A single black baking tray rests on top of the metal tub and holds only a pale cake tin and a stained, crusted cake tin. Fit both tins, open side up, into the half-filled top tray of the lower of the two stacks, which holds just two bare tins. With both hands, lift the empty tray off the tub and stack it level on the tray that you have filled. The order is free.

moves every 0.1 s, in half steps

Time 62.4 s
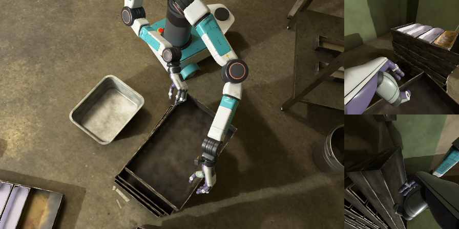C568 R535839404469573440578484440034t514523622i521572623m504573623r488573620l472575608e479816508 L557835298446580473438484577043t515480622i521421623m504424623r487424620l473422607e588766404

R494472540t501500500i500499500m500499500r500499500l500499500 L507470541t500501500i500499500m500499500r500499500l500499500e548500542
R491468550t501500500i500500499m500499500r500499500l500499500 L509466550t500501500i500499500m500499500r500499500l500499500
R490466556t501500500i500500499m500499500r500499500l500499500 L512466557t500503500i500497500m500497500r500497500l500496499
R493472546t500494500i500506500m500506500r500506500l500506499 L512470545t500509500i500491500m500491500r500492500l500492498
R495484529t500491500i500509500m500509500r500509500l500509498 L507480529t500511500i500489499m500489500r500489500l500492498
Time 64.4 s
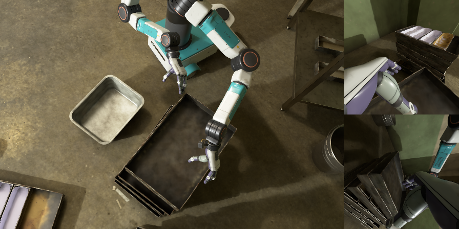C568 R532830418468573440578484440093t515490622i521603619m504605623r488606620l472602598e474821517 L559827312446580473438484577093t515510622i521397619m504395623r487394619l471398598e602769419

hold
hold
hold
hold
hold
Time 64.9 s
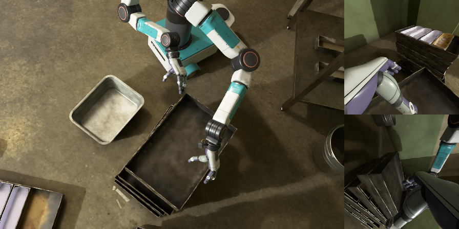C568 R532830418468573440578484440093t515490622i521603619m504605623r488606620l472602598e474821517 L559827312446580473438484577093t515510622i521397619m504395623r487394619l471398598e602769419

done
